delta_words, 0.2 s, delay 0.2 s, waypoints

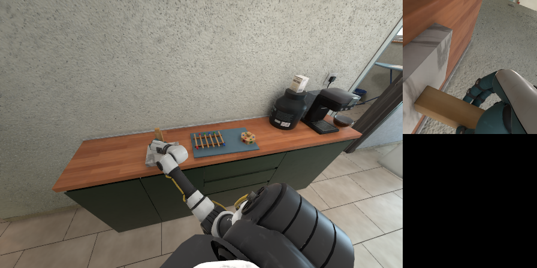R -238 546 559, -16 35 92, -98 1 -17, 31, tips 14 23 124, 23 69 125, 5 69 125, -10 43 56, -22 41 51. Base. Head -44 40. Camera 659, 0 65 76, 100 0 0

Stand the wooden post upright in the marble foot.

R down 3 tipaway 0 open 18t500488500i500512500m500513500r500498504l500499504 B500500501 E502499
